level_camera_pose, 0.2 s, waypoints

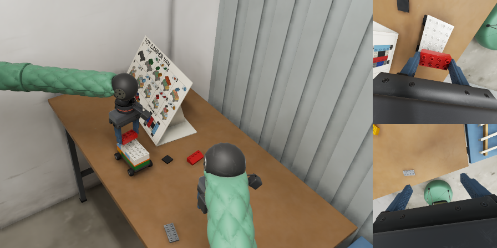R 106 738 499, 0 100 0, 46 0 -89, 110. L -164 854 928, 0 100 -1, -71 -1 -70, 62. Base. Camera 993, 3 65 76, 100 -5 0
R527684375500600500546500411110 L459714482500600499429499430062 B500500500

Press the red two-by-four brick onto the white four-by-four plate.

R526684375 L468715474499600499421499438053
